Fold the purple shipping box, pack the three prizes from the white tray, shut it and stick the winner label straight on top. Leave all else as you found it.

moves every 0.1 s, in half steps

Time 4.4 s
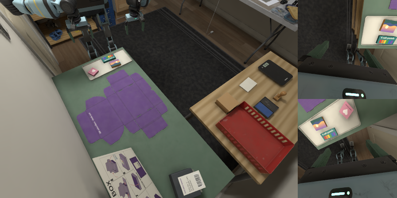C561 R399662450499600500408499461110e322610456 L481671488500600501408501461110e511625558

hold
hold
B500502498
B500505495
B500507493
B500509492
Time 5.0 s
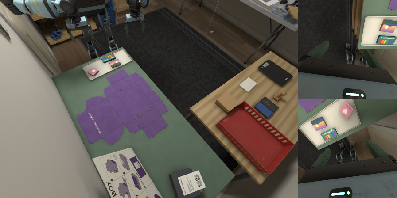C561 R399662450499600500407499463110e322610457 L482671487501600501407501462110e512625557

B500511490
B500514487
B501516485
B501518483
B500519481
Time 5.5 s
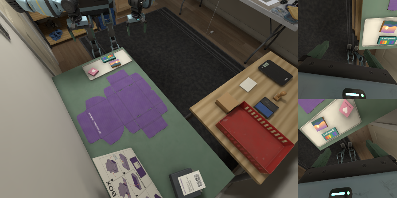C561 R400662452499600500405499468110e324610463 L485671484501600501405501467110e519625552

B500521480
B501523478
B501526476
B501527474
B501529473
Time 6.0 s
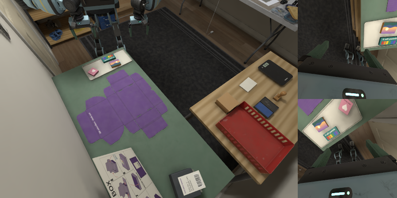C561 R402662455499600500403499476110e326610473 L489671479501600501403501476110e529625545

B501530471
B501531470
B501533469
B501534468
B501536466
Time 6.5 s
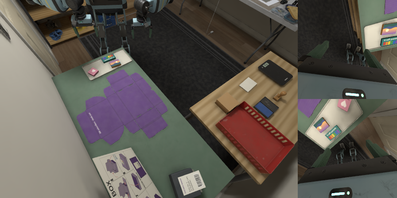C561 R405662459499600500401499488110e332610485 L494671473501600501401501488110e541625533

B501537465
B502538464
B502538464
B502539463
B501539462
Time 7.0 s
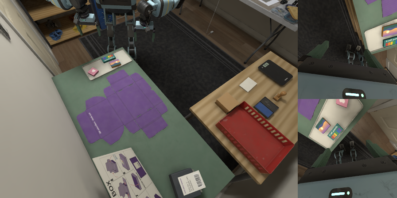C561 R408662463500600500400499502110e340610498 L499671464501600501400501501110e554625518

B501540462
B502540462
B502540462
B502540462
B502541461
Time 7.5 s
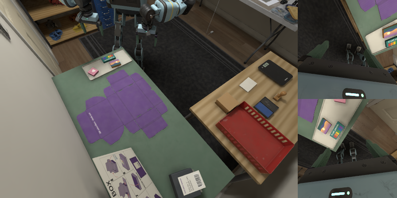C561 R413662466500600500401499516110e350610511 L503671454501600501401501516110e565625500

B502541461
B501540462
B501539463
B502538464
B502538464
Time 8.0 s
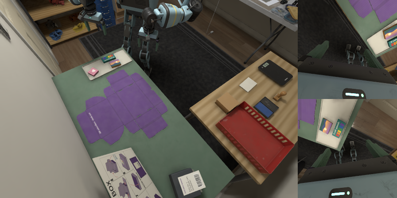C561 R418662469500600500405499530110e362610523 L505671445501600500405501530110e573625481

B501538464
B501537465
B501536466
B502534468
B502533469
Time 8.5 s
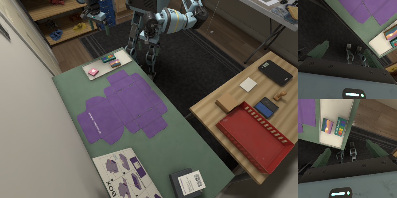C561 R423662471499600500409499542110e375610531 L507671435501600500409501542110e578625462

B501531470
B501530471
B501529472
B501527474
B500525476
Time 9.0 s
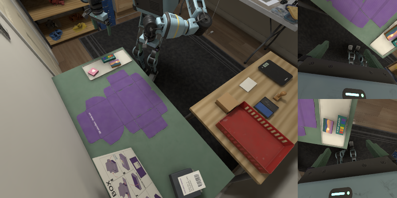C561 R427662472500600500414499551110e386610537 L506671428501600500414501551110e580625446

B500523478
B500522480
B501520482
B501517483
B501515485
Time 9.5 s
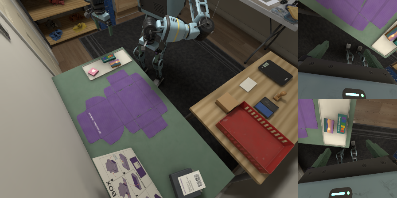C561 R430662472500600501418499557110e394610541 L506671423501600500418501557110e581625436

B500513487
B500511489
B500509491
B500507494
B500505496
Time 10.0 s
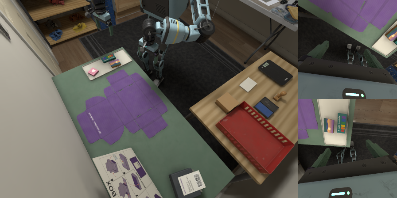C561 R431662473500600501420499560110e398610542 L505671420501600500420501560110e581625430

hold
B500501499
B501503499
B502506499
B503509498
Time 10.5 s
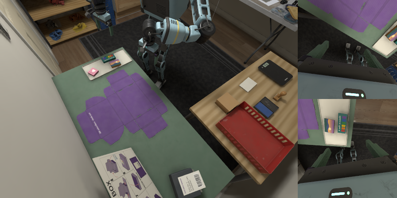C561 R432662472500600500420499561110e399610542 L506671419501600500420501560110e581625428

B503512497
B504515496
B505518495
B506521494
B507523494
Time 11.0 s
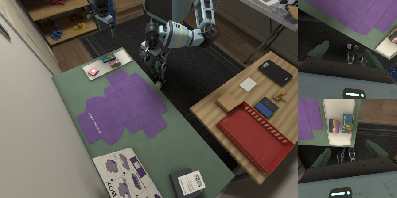C561 R436662466500600500422499562110e404610536 L509671411501600500421501562110e585625420

B508525494
B509527493
B509530492
B509532491
B510533491
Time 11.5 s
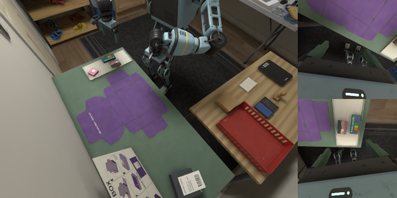C561 R444662455500600500423499564110e413610527 L515671398501600500423501564110e590625406

B511534491
B511536491
B512538490
B512538490
B512539489
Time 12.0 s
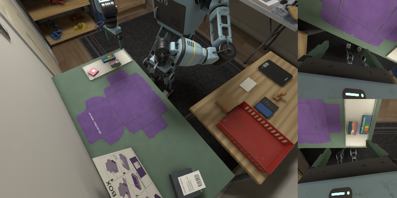C561 R452662440500600501426499567110e424610514 L522671382501600500426501567110e597625387

B512539489
B512539490
B512539490
B512539490
B512539489
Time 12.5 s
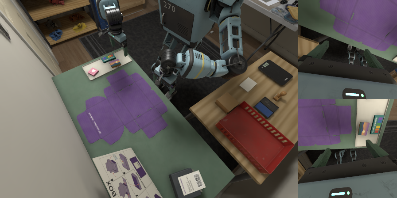C561 R461662425500600501429499570110e436610500 L528671364501600500428501570110e603625366

B512538490
B511537490
B511536491
B511535491
B510533491
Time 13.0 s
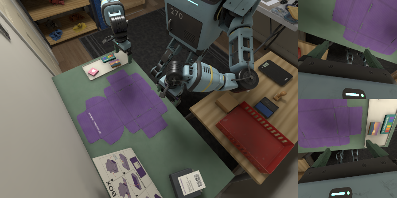C561 R468662411500600501431499572110e446610486 L533671347501600500431501572110e608625346

B509532491
B509530492
B509527493
B508525493
B507523494
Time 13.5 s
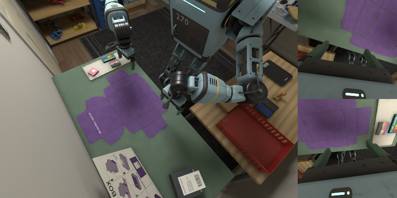C561 R473662400500600501433499574110e454610475 L536671334501600500433501574110e612625330

B506520495
B505517496
B504515496
B503512496
B503509497
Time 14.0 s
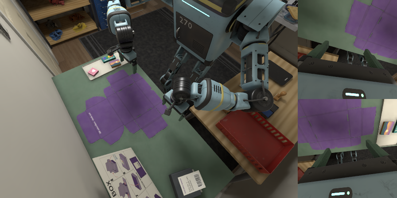C561 R476662394500600501434499576110e458610469 L538671327501600500434501575110e614625321

B502506499
hold
hold
hold
hold
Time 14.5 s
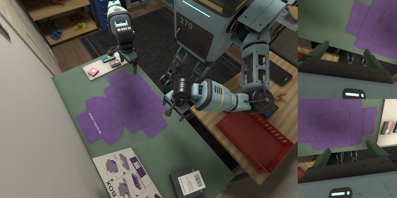C561 R477662393500600501434499576110e459610468 L538671326501600500434501575110e614625320

hold
hold
R500510500 L502510501e498524504
R501530503501500498500e495534498 L501528503501500498500e495564511
R501542503e489554495 L501542503e490592513
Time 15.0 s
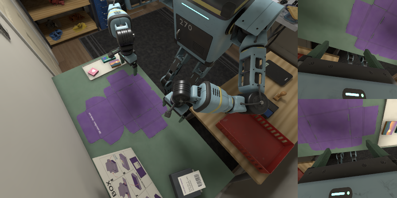C561 R477667393501600501434500576110e458614468 L539676327502600501434501575110e614631321

R500532500e487550494 L500534500e491588511
R499510497499500502500e491530496 L499514497499500502500e490566513
R499494497e497508497 L497494497e490536513
hold
R500500500500500500500
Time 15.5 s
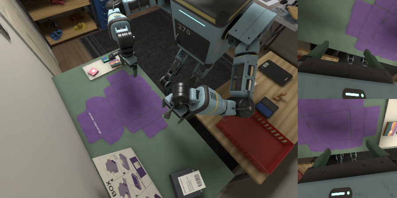C561 R477669393500600501435499576110e456621467 L538678326501600500434500575110e611646324

hold
hold
hold
R504502500
R510506498497502497500 L500500500
R518508495497506492500
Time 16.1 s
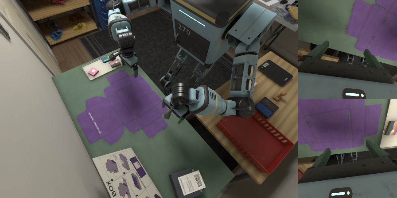C561 R478669392502600499435501576110e456621467 L538678326501600500434501575110e611646324

R527508493497510488500e500506500
R538510489494510484500e501506498
R547512488493514481500e502510501
R555512486492516479500e504514502
R564512485495520473500e504518500
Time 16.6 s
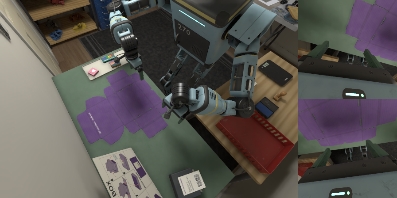C561 R490672389518598493447516583110e457624467 L538678326501600500434501575110e611646324

R571510484494524469500e506520501
R579506486496526465500e505522502
R588500485499530460500e505522502
R593496485501532454500e507526503
R594486486505534452500e509526504
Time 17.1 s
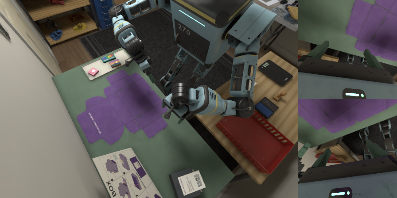C561 R514672385549586482481530593110e459630467 L538678326501600500434501575110e611646324

R598478488509538447500e509528504
R598472488513540442500e508532506
R598464488520542437500e511534505
R592452487526542433500e513534506
R585444488532542431500e515534507
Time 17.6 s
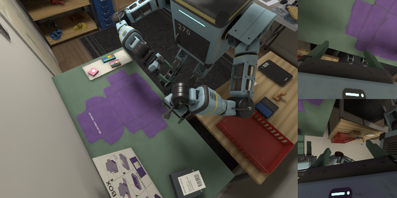C561 R540662382579552469531508595110e462638468 L538678326501600500434501575110e611646324

R576440488538542427500e516536509
R566436486542540422500e517536510
R554434483548538419500e518538508
R540434481556536416500e520538509
R527438479560532413500e521538512
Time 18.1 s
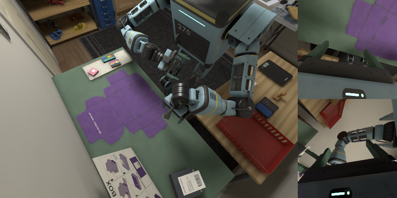C561 R555645377587506451542438566110e466647470 L538678326501600500434501575110e611646324

R513444477562530412500e523538513
R502456477566528409500
R489466475567526407500
R480476471567526407500
R470486469559526415500
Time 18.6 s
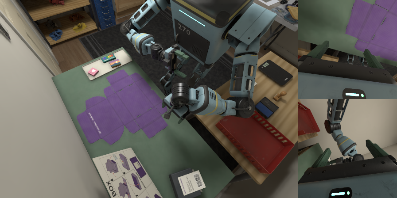C561 R553634370562479425477403508110e472657473 L538678326501600500434501575110e611646324

R461496469551528422500e521526507
R453506472547530427500e515520505
R451514478543530430500e518520504
R453524483542528431500e520522505
R454532490541530433500e519520502
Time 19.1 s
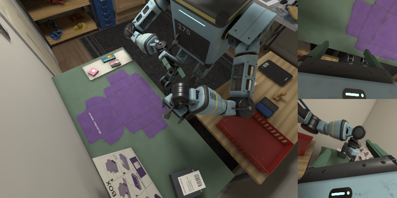C561 R540638364526486404420442487110e477663474 L538678326501600500434501575110e611646324

R457542498539530434500e518518504
R461550504538530436500e518518504
R464552512536530440500e519516502
R469556519536532441500e518516504
R475556526531532446500e519514502
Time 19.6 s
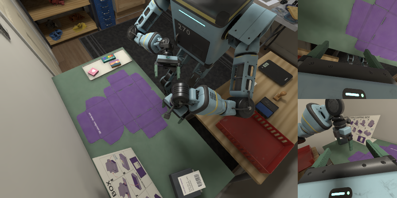C561 R531652367497514401400499503110e482668476 L538678326501600500434501575110e611646324

R480558530532532449500e518514504
R482556534531530452500e517514501
R485552537528530458500e514514502
R490552542526530461500e514512502
R493546543525530465500e514510502
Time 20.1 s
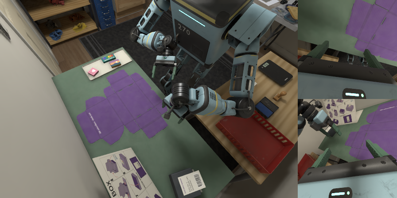C561 R527666377482544412413534535110e487671477 L538678326501600500434501575110e611646324

R495542544523528469500e514510502
R498538543521526472500e514510502
R499534541520524476500e513508501
R498528539518522480500e511506501
R499526537516520483500e511506501
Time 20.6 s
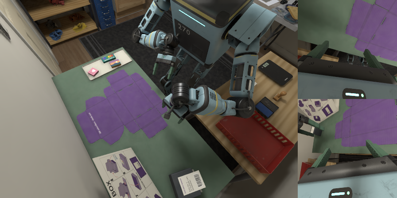C561 R526675388476564427434544561110e490674478 L538678326501600500434501575110e611646324

R500522533515518487500e509506500
R502518529514516489500e509504500
R502514525510512492500e507504499
R502510519508510493500e504504500
R500508513505508494500e504504500
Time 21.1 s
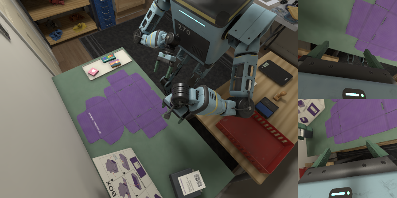C561 R527680395474573437446543573110e492675478 L538678326501600500434501575110e611646324

R500502509503504497500e502500501
R500502504
R500500500500500500500
hold
hold
R529522513500500500460 L461496517495502506480e474486495
